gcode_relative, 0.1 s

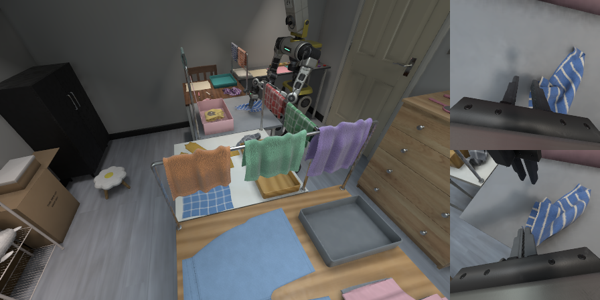R 282 16 872, 52 42 -74, 62 -78 0, 2. L 422 86 862, 22 -6 -97, -7 -100 5, 26. Base. Camera 883 1452 1583, -12 -76 -64, -98 21 -6

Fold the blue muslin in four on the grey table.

T1 G91 G1 X-2.1 Y-1.1 Z-2.6 A0.0 B0.0 C-0.2 S2.9
T2 G91 G1 X-1.2 Y-6.6 Z-5.2 A0.1 B0.8 C1.0 S26.3
